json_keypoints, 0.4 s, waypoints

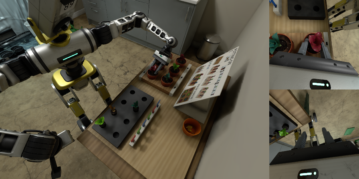R 403 -220 174, -34 2 -94, -6 -100 0, 54. L 292 420 100, 0 -64 -77, -100 0 0, 39. Base. Camera 702 -84 748, -46 38 -81, 64 77 0
{"right": {"points": [443.8, -223.0, 286.8, 405.5, -183.4, 174.1, 400.7, -256.8, 173.9]}, "left": {"points": [292.3, 496.2, 192.5, 262.7, 419.5, 100.3, 321.4, 419.5, 100.2]}, "base": [0.0, 0.0, 0.000]}

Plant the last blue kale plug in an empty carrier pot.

{"right": {"points": [443.7, -223.0, 286.9, 405.4, -183.4, 174.2, 400.6, -256.8, 174.0]}, "left": {"points": [298.8, 523.3, 246.9, 269.5, 446.6, 154.6, 328.2, 446.7, 154.6]}, "base": [-0.1, 0.0, 0.000]}
